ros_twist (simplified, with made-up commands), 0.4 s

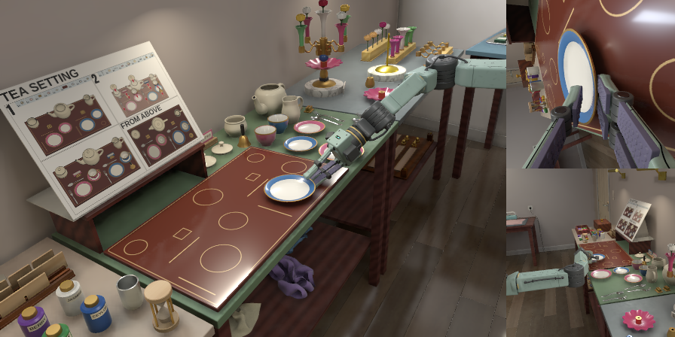R 670 626 35, 31 81 -50, -18 -46 -87, 18. Base. Camera 35 1426 643, 64 -59 -49, -71 -70 -9

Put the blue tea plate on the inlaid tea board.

twist: {linear: {x: -0.012, y: -0.044, z: 0.027}, angular: {x: 0.00, y: 0.00, z: 0.00}}
gripper: {position: 0.019}
cmd_vel: {linear: {x: 0.000, y: 0.000}, angular: {z: 0.000}}
